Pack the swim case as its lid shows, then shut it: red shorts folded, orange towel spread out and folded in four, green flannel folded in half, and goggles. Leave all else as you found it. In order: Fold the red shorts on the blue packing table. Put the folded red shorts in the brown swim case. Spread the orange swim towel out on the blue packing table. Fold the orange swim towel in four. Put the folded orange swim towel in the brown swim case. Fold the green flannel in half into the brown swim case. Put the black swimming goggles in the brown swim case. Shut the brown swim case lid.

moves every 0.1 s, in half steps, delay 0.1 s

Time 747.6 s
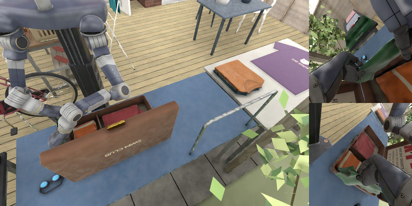C553 R374701369496598480588513546001t514536625i519555625m502549626r488547622l472587610e307688406 L393701332507599488589499546000t516460624i522445625m503451627r487453622l473451609e455678406

R522508502504502495500 L523508500499500502500
R512516502503502497500 L512516502
R503526500503500497500 L504524501
R500536500502500494500 L502534501
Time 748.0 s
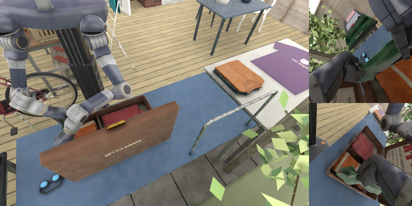C553 R377705369499598483589509546001t514536625i519555625m502549626r488547622l472587610e308689407 L396705332506599487589500546000t516460624i522445625m503451627r487453622l473451609e456680409

R499540502504500495500 L502540501
R500538503503500497500 L502538501
R502534501503500497500 L503534503e501506508
R505526504 L506526505
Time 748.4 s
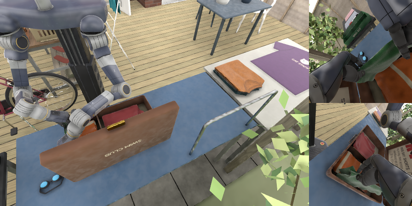C553 R378713369502599485589505546001t514536625i519555625m502549626r488547622l472587610e308691412 L397713332506599488589500546000t516460624i522445625m503451627r487453622l473451609e455682412

R511518509 L512518507
R520514514 L518516512
R527514517501500498500 L526514516
R532510518 L532510521
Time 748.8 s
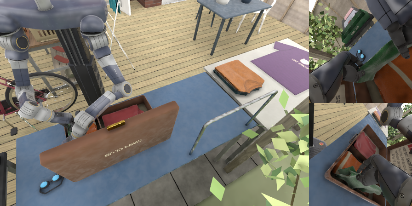C553 R382717371503599486589504546001t514536624i519555625m502549626r488547622l472587610e309692413 L401717334506599487589500546000t516460624i522445625m503451627r487453622l473451609e456685417

R532506518500500497500 L533506519
R520504514 L521502512
R506500505
hold
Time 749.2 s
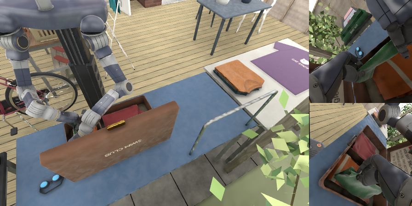C553 R387718373504599486589503546001t514536624i519555625m502549626r488547622l472587610e311693414 L406718337506599487589501546000t516460624i522445625m503451627r487453622l473451609e457686421

hold
hold
hold
hold
R507506508 L508504506
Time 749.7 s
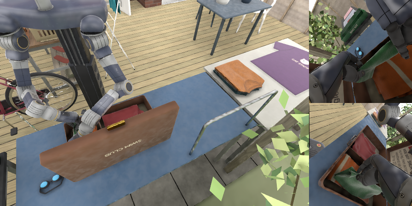C553 R387718373504599486589503546001t514536624i519555625m502549626r488547622l472587610e311693413 L406718336506599487589500546000t516460624i522445625m503451627r487453622l473451609e457686421

R516512513 L515512510
R518516512 L518514512
R518518512 L518516512
R517518514501500498500 L518518512
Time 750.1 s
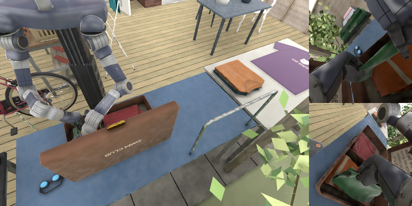C553 R391722375504599486589503546001t514536624i519555625m502549626r488547622l472587610e312693414 L409722339506599487589501546000t516460624i522445625m503451627r487453622l473451609e456688425

R516518513 L517518511
R515518510 L517518511
R515518510 L517518511501498498500
R515520510 L515520510
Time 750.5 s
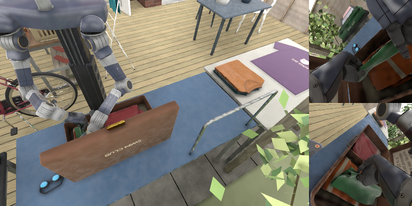C553 R394726377504599487589502546001t514536624i519555625m502549626r488547622l472587610e313694415 L414726341506599488589500546000t516460624i522445625m503451627r487453622l473451609e455690429

R514522511501502498500 L515522510
R514522511 L515522510
R514524511500500497500 L514522509
R514526509 L514524509
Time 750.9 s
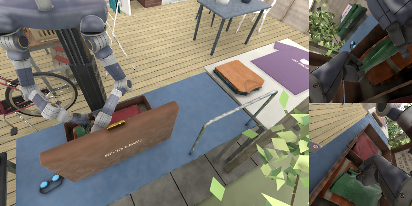C553 R398732379505599488589501546001t514536624i519555625m502549626r488547622l472587610e314694417 L417731342507599488589500547000t516460624i522445625m503451627r487453622l473451609e454691432

R514526509 L514526509
R512526510 L514526509e501502511
R511526509501500498500 L512526510
R506516505 L508516506
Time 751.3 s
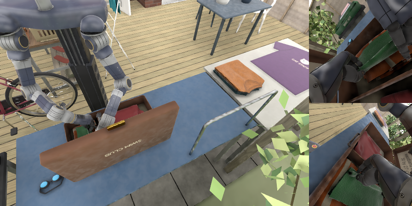C553 R401738381506599488589500546001t514536624i519555625m502549626r488547622l472587610e315694417 L420738344506599488588500547000t516460624i522445625m503451627r487453622l473451609e453692435

hold
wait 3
R500500503t506538480i500482492m503489494r500503500l500501500 L500500503t504465480i498517492m502511493r500497500l499498500
R502502504t503517492i501497497m501505498r499510501l501497500 L502502504t501486493i499502498m501495498r499489501l497488502
R502504504t502491500i503514501m501517500r498525502l501494500 L502504504500502500500t499513500i500485501m501483500r499478502l498476501
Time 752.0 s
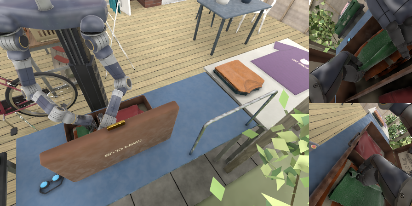C553 R402739381506599488589500546001t513536624i516556625m502550627r488548622l472587610e316695417 L421738344507599488589500547000t516460624i521444625m503450626r487452622l472450609e453692435

R502504504t502481500i503520501m501523500r499523500l500494500 L502504504t499523501i500480501m501475500r500478500l501475500
R500502503498500499500t500476501i503520501m502518499r499518499l500497499 Lt498528502i500480501m501478499r501486499
R500500503t500485500i501510500m501513499r500508499l500500499 L500500503t499516501i500490500r501491498l502492499
Rt500495500i501502500m501505499r501505499l501499499 L499500502t500505500i500498500m500496499r500493499
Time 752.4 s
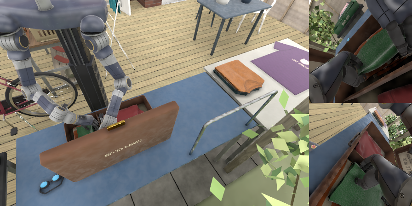C553 R402739381507599488589500546041t515518624i521577626m504573625r486574622l472580610e316695418 L421739345506599488589500546043t515482624i521423626m504425625r487429622l472423610e453692436

Lt500499500l500498499
Rt500501500m500502500 Lm500501500r500498500
R497500500 Lt500499500
hold
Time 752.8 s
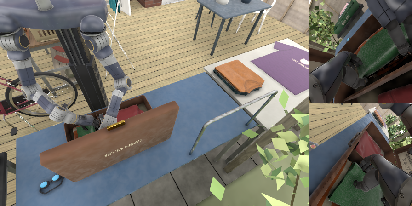C553 R402739381507599487589500546044t515517624i521577626m504575625r487577621l473579609e316695418 L421739344506599488589500546045t515483624i521423626m504423625r487423621l472421609e453692435

L497498500
R496498502 L494498501
R494498501
L494500501
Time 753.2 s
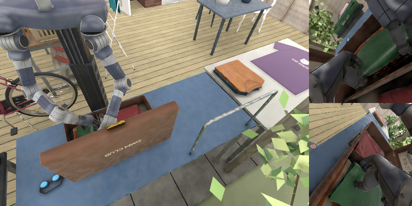C553 R402739381507599487589500546045t515517624i521577626m504577625r487577621l473579609e315695418 L421739344506599488589500546045t515483624i521423626m504423625r487423622l472421609e453692435

R496500499
L497498500
hold
R499498502
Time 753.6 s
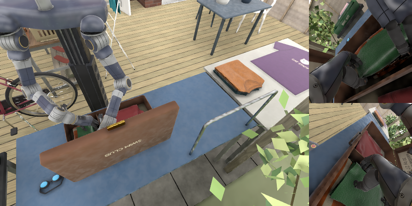C553 R401739381507599487589500546045t515517624i521577626m504577625r487577621l473579609e315695418 L420739344506599488589500546045t515483624i521423626m504423625r487423622l472421609e453692435

hold
R499496502 L499496502
R499478502 L499480502
R500460503 L500464503497500500500
R500454503 L500458503
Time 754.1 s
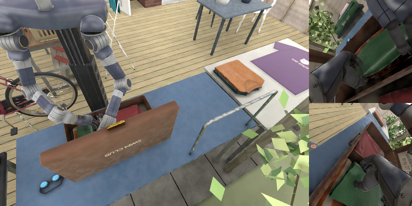C553 R401736381507599487589500546045t515517624i521577626m504577625r487577621l473579609e315694417 L420737344506599488589500546045t515483624i521423626m504423625r487423622l472421609e454692435

R499456504e496490479 L497456503
R499458502e496490476 L499456502
R497462500500500503500e501492480 L500456503
R497464500502506501500 L502456504500498503500
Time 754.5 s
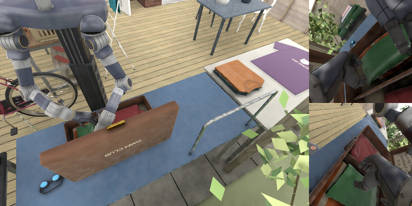C553 R401727381506599487589500546045t515517624i521577626m504577625r487577621l473579609e315693413 L420727344506599487589501546045t515483624i521423626m504423625r487423622l472421609e456691434

R496466499500514500500 L505456507501494506500
R490468497502516501500 L508458512501492506500
R486468491503516500500 L511458514499492504500
R482470488503516500500 L515458517499494507500
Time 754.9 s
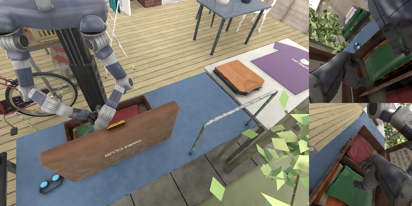C553 R400719380504599488593500537045t515517624i521577626m504577625r487577621l473579609e314693414 L422718346503599487587504550045t515483624i521423626m504423625r487423622l472421609e456691435

R477472484502516501500 L518456519499494507500
R474474481502516501500 L521456522501494506500e511498512
R471476482502516501500 L524458525501492506500e513498513
R470476480500516500500 L525458526501492506500
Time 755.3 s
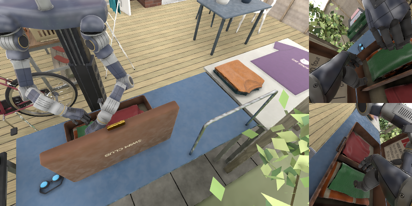C553 R395713376503599489597500525045t515517624i521577626m504577625r487577621l473579609e313693414 L426708350499599486584508554045t515483624i521423626m504423625r487423622l472421609e458691438

R470480480502516501500 L524460527501494506500
R480488489 L515474517
R493496497500502500500 L502492507
hold
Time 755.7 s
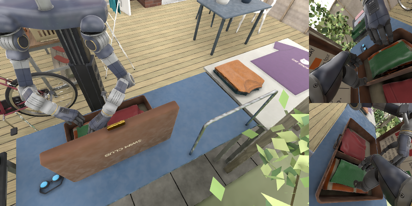C553 R390710373501599490599501516045t515517624i521577626m504577625r487577621l473579609e312693414 L430701354496599486581511557045t515483624i521423626m504423625r487423622l472421609e458691440

hold
R480498474501512498500t500496500i500504500m500504500r500505500l500504500 L508484512497490503500
R460494447503524497500t500487500i500513500m500513500r500513500l500510500 L518466519498480506500
R455494438503526497500t500485500i500515500m500515500r500515500l500512499 L519460521498476506500
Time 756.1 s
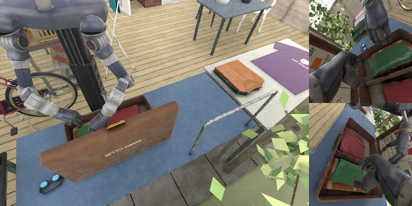C553 R387710368502600490600499510049t515515624i521579626m504579625r487580621l473582609e311693414 L432699355495599485578513561045t515483624i521423626m504423625r487423622l472421609e457692442

R456496436503526497500 L518462522498478506500
R459498436503526497500 L518464519498478506500
R464498440503526497500l500503499 L517464517498478506500
R468498441503528497500 L519464515498478506500
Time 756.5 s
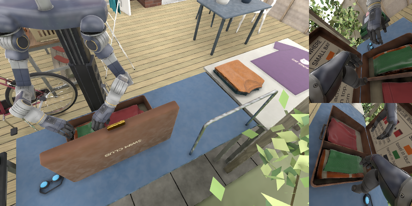C553 R378709354502600493599497490075t515502624i521592626m504592625r487593621l473592608e309692412 L436691359494598482565517574045t515483624i521423626m504423625r487423622l472421609e454693445

R470498439503528497500 L517466514497478507500
R471500440503526497500 L518466512496478505500
R474502440503524497500 L517466511496480502500
R477506440501524498500 L515468510495480503500
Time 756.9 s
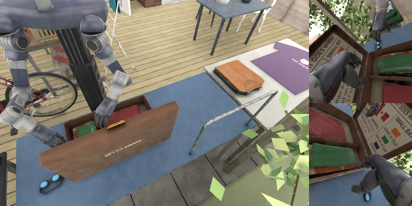C553 R372709340503600495595495469076t515501624i521592626m504592625r487593621l473594607e309689407 L440683362493597478551522583045t515483624i521423626m504423625r487423622l472421609e453694446

R480510440501526498500 L515470507496478505500
R481512438501526498500 L515470507496478505500
R484516441501524498500 L515468507495480503500
R484518443501524498500e499484476 L515468504496480502500
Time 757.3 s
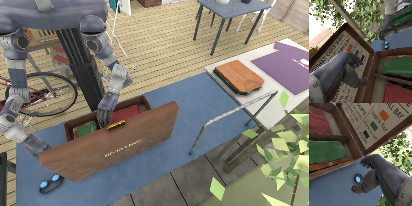C553 R368712325504600496587495451076t515501624i521592626m504592625r487593621l473594607e309686402 L444676363493596474536527589045t515483624i521423626m504423625r487423622l472421609e454693446

R486518447501526498500 L515468504496480502500
R489520450501526498500 L512468504495480503500e518490497
R494520454501524498500 L512468504496478505500
R496522461501520498500 L512466502495476503500
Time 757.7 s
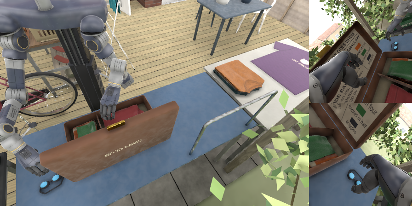C553 R365717313504600498576495435076t515501624i521592626m504592625r487593621l473594607e310683397 L448669363496595470521530593045t515483624i521423626m504423625r487423622l472421609e458692445

R498526465503516500500 L510466500493476502500
R496530466503514500500 L510464500493476499500
R498532468503514500500 L510464498493476499500
R500536469502514501500 L511464496493474502500
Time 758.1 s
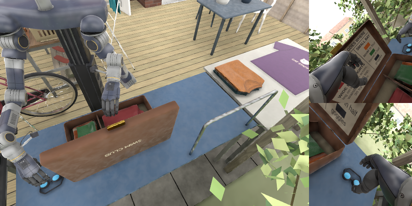C553 R365723305505600500567497426076t515501624i521592626m504592625r487593621l473594607e314680393 L450662363501594465502535594045t515483624i521423626m504423625r487423622l472421609e462689441

R501538473502514501500 L510462498493474502500
R503540477503514500500 L509462495493476499500
R504540480503512500500 L509464495494478501500
R502522488502508501500 L504478498497486500500
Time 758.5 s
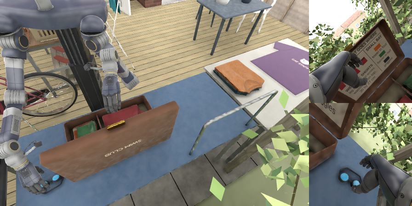C553 R365733298504600503559500419076t515501624i521592626m504592625r487593621l473594607e318676388 L453653361507592461484540590045t515483624i521423626m504423625r487423622l472421609e468684434

R500506500 L499492502498494499500
hold
hold
hold
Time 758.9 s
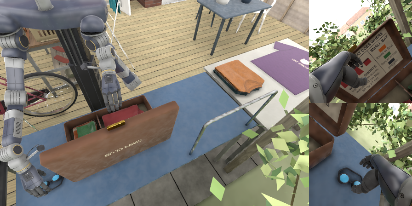C553 R366735298504600503557500418076t515501624i521592626m504592625r487593621l473594607e319676388 L454652361509591460480541589045t515483624i521423626m504423625r487423622l472421609e469683433

R499498502
R500498500
hold
R499498502
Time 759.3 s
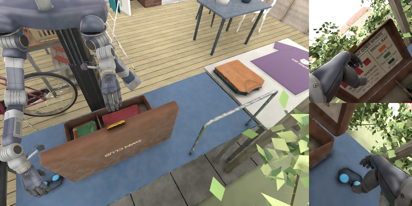C553 R366735297504600503557500418076t515501624i521592626m504592625r487593621l473594607e319675388 L454652360509591460480541589045t515483624i521423626m504423625r487423622l472421609e469683433

hold
hold
R499516502 L499498502
R499534504
R499536504
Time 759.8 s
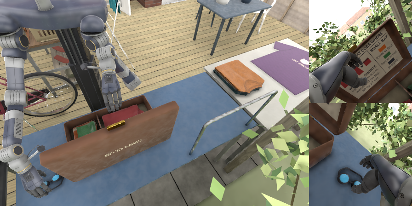C553 R366738297504600503557500418076t515501624i521592626m504592625r487593621l473594607e320675388 L454652360509591460480541589045t515483624i521423626m504423625r487423622l472421609e469683433

R499530504498500499500
R499524504
R499520504
R499514502
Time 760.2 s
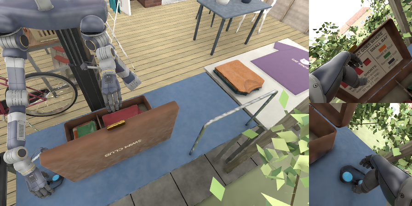C553 R366745298504600503557500418076t515501624i521592626m504592625r487593621l473594607e322675387 L454652360509591460480541589045t515483624i521423626m504423625r487423622l472421609e469683433

R499512502
R497510503
R499506502
R499504502
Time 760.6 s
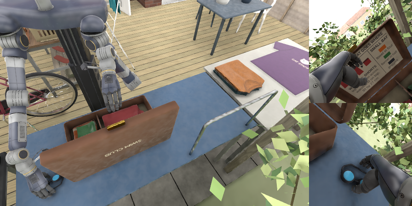C553 R366747297504600503557500418076t515501624i521592626m504592625r487593621l473594607e323674387 L454652360509591460480541589045t515483624i521423626m504423625r487423622l472421609e469683433

hold
R499500504
hold
hold
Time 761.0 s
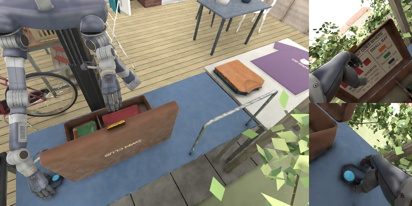C553 R366748297504600503557500418076t515501624i521592626m504592625r487593621l473594607e324674387 L454652360509591460480541589045t515483624i521423626m504423625r487423622l472421609e469683433

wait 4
R496496505
hold
hold
hold
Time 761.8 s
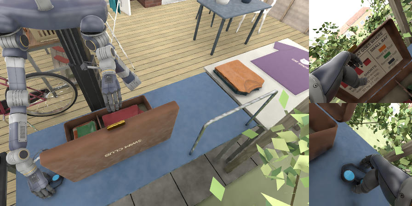C553 R366748298504600503557500418076t515501624i521592626m504592625r487593621l473594607e323675387 L454652360509591460480541589045t515483624i521423626m504423625r487423622l472421609e469683433

R500500503
hold
hold
R497500503
hold
